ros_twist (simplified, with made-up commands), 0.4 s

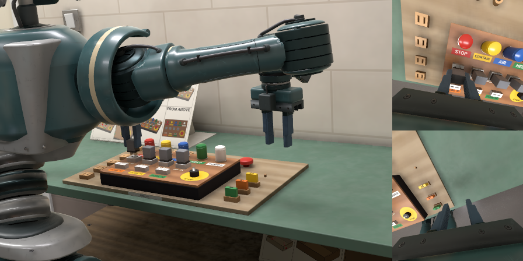R 385 -348 163, -1 0 -100, -17 -99 0, 39. L 422 120 105, 0 0 -100, 0 -100 0, 27. Base. Camera -730 -902 530, 79 55 -26, 55 -83 -9

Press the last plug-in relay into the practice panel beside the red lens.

right_twist: {linear: {x: 0.000, y: 0.000, z: 0.000}, angular: {x: 0.00, y: 0.00, z: 0.00}}
right_gripper: {position: 0.039}
left_twist: {linear: {x: -0.001, y: 0.002, z: -0.023}, angular: {x: 0.00, y: 0.00, z: 0.00}}
left_gripper: {position: 0.020}
cmd_vel: {linear: {x: 0.000, y: 0.000}, angular: {z: 0.000}}
